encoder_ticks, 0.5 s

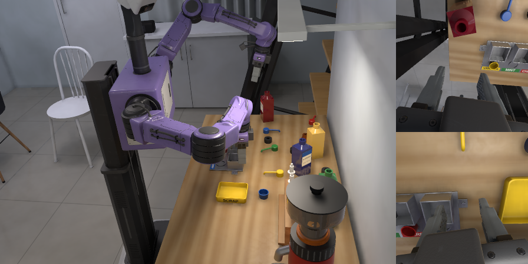R joints 93 42 79 120 -63 -96 106, 403 -102 85, -1 1 -100, 0 -100 -1, 54. L joints 147 32 20 90 -10 -98 33, 496 321 234, -21 6 -98, -25 -97 0, 54. Torso joints 708. Base. Camera 370 -1279 905, -9 86 -51, 99 5 -10
3105,2530,2942,3410,1329,954,3258,54,3719,2411,2274,3073,1937,938,2423,54,708,0,0,2048

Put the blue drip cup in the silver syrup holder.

3092,2712,2948,3332,1331,940,3006,54,3721,2412,2276,3072,1939,932,2426,54,704,0,0,2048
